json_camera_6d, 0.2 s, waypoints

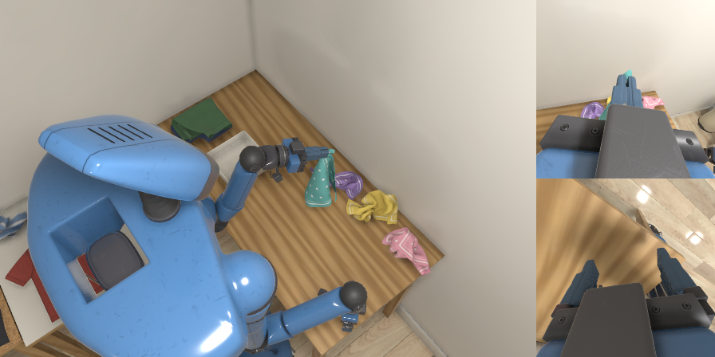R 258 437 1460, 8 49 87, -18 86 -47, 87. L 166 -78 1360, 95 -10 31, 26 82 -51, 2. Base. Camera 2378, -5 -52 -85
{"right": {"position": [0.258, 0.437, 1.460], "rotation": [0.980, 0.116, -0.159, -0.179, 0.862, -0.474], "gripper": 0.087}, "left": {"position": [0.166, -0.078, 1.360], "rotation": [0.203, -0.564, -0.800, 0.256, 0.820, -0.513], "gripper": 0.002}, "base": [0.000, 0.000, 0.000]}

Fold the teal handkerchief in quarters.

{"right": {"position": [0.263, 0.422, 1.463], "rotation": [0.988, 0.003, -0.155, -0.065, 0.916, -0.397], "gripper": 0.060}, "left": {"position": [0.166, -0.078, 1.360], "rotation": [0.204, -0.568, -0.797, 0.266, 0.816, -0.514], "gripper": 0.003}, "base": [0.000, 0.000, -0.001]}
